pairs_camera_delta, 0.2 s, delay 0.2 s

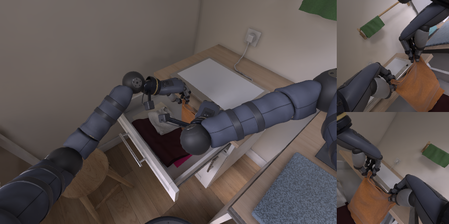R 130 19 585, 17 27 95, 44 -88 17, 0, tips 14 44 125, 23 53 126, 1 50 127, -13 47 122, -28 49 110. L 62 -42 648, 42 48 77, -86 48 16, 0, tips 14 -44 122, 21 -56 126, 4 -54 125, -13 -49 122, -27 -51 110. Base. Head 0 50. Camera 1366, 0 -64 -76

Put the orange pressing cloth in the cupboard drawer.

R: position x=-27 y=+29 z=+2 rotation rx=+1.0 ry=+0.4 rz=-0.3 thumb thumb_x=+5 thumb_y=+33 thumb_z=-15 index index_x=-4 index_y=-20 index_z=-9 middle middle_x=+3 middle_y=-12 middle_z=-6 ring ring_x=+0 ring_y=+1 ring_z=+0 little little_x=+0 little_y=+1 little_z=+0 | L: position x=-26 y=+28 z=+2 rotation rx=+0.2 ry=+1.1 rz=-0.8 thumb thumb_x=+4 thumb_y=-21 thumb_z=-10 index index_x=-1 index_y=+17 index_z=-7 middle middle_x=+0 middle_y=+7 middle_z=-3 ring ring_x=+0 ring_y=-1 ring_z=+0 little little_x=+0 little_y=-1 little_z=+0 | base forward=+0 left=+0 turn_left=+0.0
